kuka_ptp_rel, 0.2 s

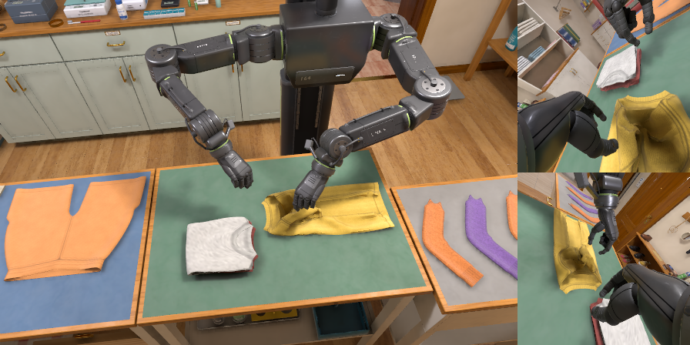R joints 97 81 -102 113 100 -49 -18, 469 -306 927, 0 0 -100, 71 71 0, 10, tips 12 24 105, 13 55 105, 6 36 63, -8 34 56, -18 33 50. L joints 86 8 -98 84 62 -48 40, 536 -139 888, 4 -4 -100, -67 74 -5, 21, tips 12 -16 104, 13 -63 105, 6 -36 63, -9 -33 55, -18 -33 50. Torso joints 670. Base. Camera 1080 -286 1695, -64 3 -77, 9 99 -4

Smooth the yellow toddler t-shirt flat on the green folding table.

L: GRIP(17.4)
L: SET_thumb({thumb_x 33.9, thumb_y -22.2, thumb_z -5.0})
L: SET_index({index_x 2.0, index_y -26.9, index_z -3.0})
L: SET_middle({middle_x -2.0, middle_y -9.0, middle_z 25.9})
L: SET_ring({ring_x 0.0, ring_y -0.1, ring_z 14.0})
L: SET_little({little_x -0.2, little_y 2.0, little_z 3.9})
